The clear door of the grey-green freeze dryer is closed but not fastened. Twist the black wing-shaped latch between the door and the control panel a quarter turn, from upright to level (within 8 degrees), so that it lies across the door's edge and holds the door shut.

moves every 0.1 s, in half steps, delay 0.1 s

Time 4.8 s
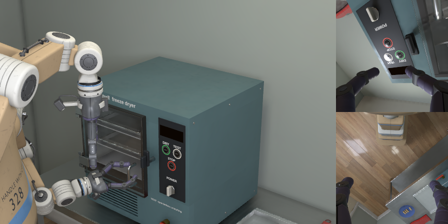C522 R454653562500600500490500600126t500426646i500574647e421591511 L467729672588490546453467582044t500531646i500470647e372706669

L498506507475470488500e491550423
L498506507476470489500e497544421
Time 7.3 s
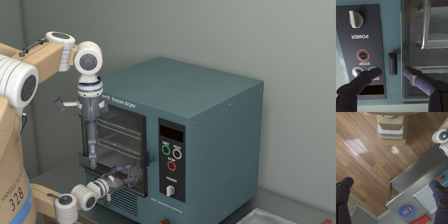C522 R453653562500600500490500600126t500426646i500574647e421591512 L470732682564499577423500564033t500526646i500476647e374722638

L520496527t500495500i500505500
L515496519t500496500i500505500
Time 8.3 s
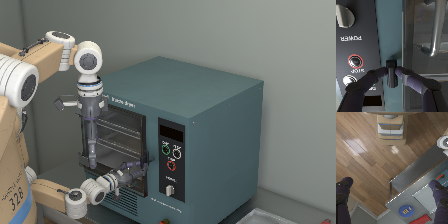C522 R453653562500600500490500600126t500426646i500574647e421591511 L476732690564500577423500564010t500513646i500486647e379722642

Lt500479488i500535479
L500496497497500497500t500470481i500545467
L497496497485500484500i500543468
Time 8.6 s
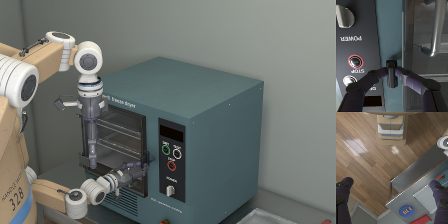C522 R454653562500600500490500600126t500426646i500574647e421591511 L476732690564500577423500564006t500511646i500489646e379722642

L496496496471500467500
L496496496456500448500i500543469
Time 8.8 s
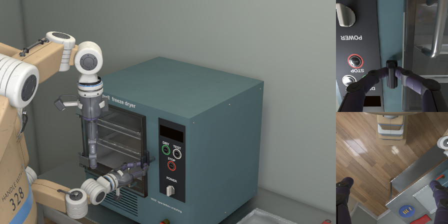C522 R454653562500600500490500600126t500426646i500574647e421591511 L476732690564500577423505564005t500511645i500489646e379722642

L496496496448500436500
L497496497443500430500
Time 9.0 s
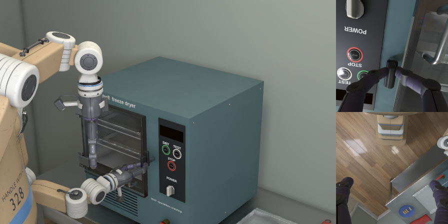C522 R454653562500600500490500600126t500426646i500574647e421591511 L476732690564500577426528561005t500511645i500489646e378722640

L496496496441500429500
L496496496441500429500
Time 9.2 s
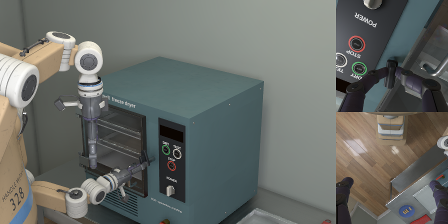C522 R454653562500600500490500600126t500426646i500574647e421591511 L476732690564500577436556553005t500511645i500489646e378723638

L497496497440500427500
L497496497440500427500
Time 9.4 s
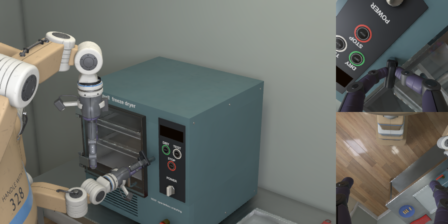C522 R454653562500600500490500600126t500426646i500574647e421591511 L476732690564500577453579539005t500511645i500489646e377723636

L496496496441498429500
L496496496445498433500e502504482
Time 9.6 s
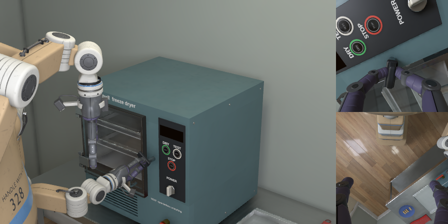C522 R454653562500600500490500600126t500426646i500574647e421591511 L476732690564500577475595521005t500511645i500489646e377724633

L496496498449500438500
L494496497460500452500
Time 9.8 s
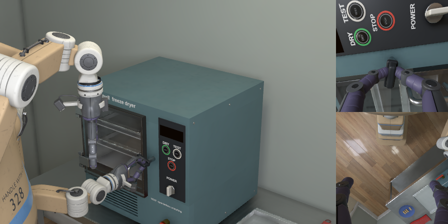C522 R454653562500600500491500600126t500426646i500574647e421591511 L476732690564500577498600501005t500511645i500489646e377724631

L494496497471500467500
L496496498485500481500
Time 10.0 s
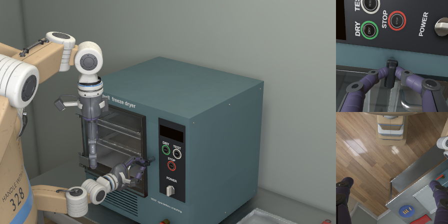C522 R454653562500600500490500600126t500426646i500574647e420591511 L476732690564500577516598487005t500511645i500489646e377725629

hold
hold
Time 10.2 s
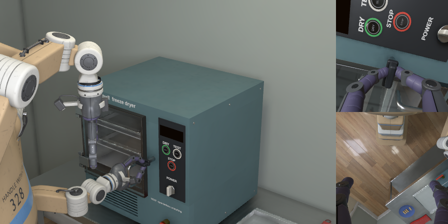C522 R454653562500600500490500600126t500426646i500574647e420591511 L476732690564500577523595481006t500511645i500489646e377725629

L496496498505498506500t500477487i500534479
L494496497512498513500t500492497i500513495
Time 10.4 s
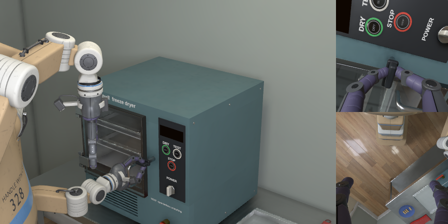C522 R454653562500600500490500600126t500426646i500574647e420591512 L476732690564500577523595481006t500511645i500489646e377725629

L494496497514500517500t500501500i500499500
L496496498515500519500t500503500i500497500
